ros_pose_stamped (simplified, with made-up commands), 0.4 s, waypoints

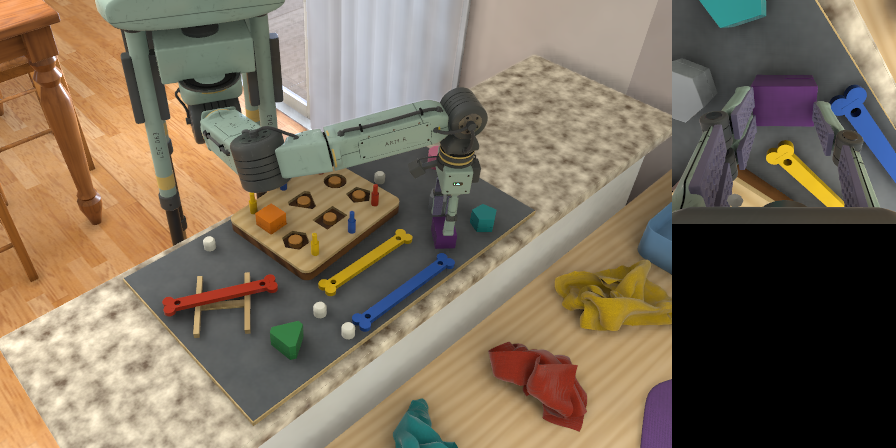R 621 395 72, -1 0 -100, 97 -24 -1, 50. Base. Camera 1500 -88 954, -71 20 -68, 28 96 0
pose: {position: {x: 0.6207, y: 0.3951, z: 0.0717}, orientation: {x: -0.787, y: -0.617, z: 0.004, w: 0.000}}
gripper: {position: 0.0500}
base: {forward: 0.0000, left: 0.0000, turn_left: 0.000}

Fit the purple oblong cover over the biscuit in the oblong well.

pose: {position: {x: 0.6204, y: 0.3948, z: 0.0714}, orientation: {x: -0.787, y: -0.617, z: 0.003, w: 0.001}}
gripper: {position: 0.0700}
base: {forward: -0.0002, left: 0.0001, turn_left: 0.000}
